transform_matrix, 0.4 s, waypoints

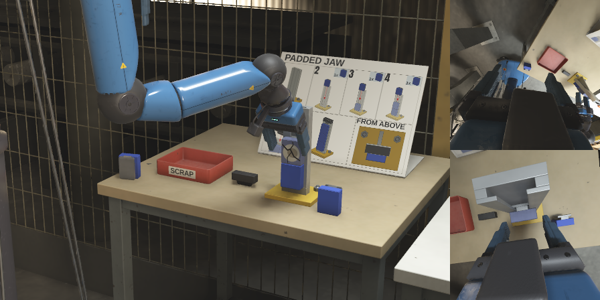R 380 -541 940, 47 -17 -87, -34 -94 0, 72. L 631 -87 1179, 0 0 -100, 0 -100 0, 94. Base. Camera -1260 -674 1460, 94 16 -31, 17 -99 0
right matrix: 0.816 -0.339 0.468 0.380 -0.293 -0.941 -0.171 -0.541 0.498 0.002 -0.867 0.940; gripper: 0.072
left matrix: 1.000 0.000 0.000 0.631 0.000 -1.000 0.000 -0.087 0.000 0.000 -1.000 1.179; gripper: 0.094
base: 0.000 0.000 0.000

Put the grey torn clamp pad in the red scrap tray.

right matrix: 0.815 -0.337 0.471 0.394 -0.292 -0.941 -0.170 -0.546 0.501 0.001 -0.866 0.938
left matrix: 1.000 0.000 0.000 0.632 0.000 -1.000 0.000 -0.087 0.000 0.000 -1.000 1.179
